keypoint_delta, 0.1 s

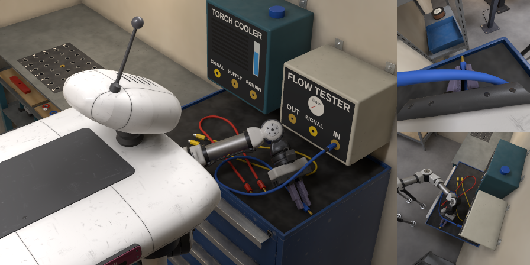R 274 1167 1269, 36 64 -68, -88 0 -47, 14. Base. Camera 2143, -1 58 81, 100 2 0

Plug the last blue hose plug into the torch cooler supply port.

R476491524499501503525501513 B500500500
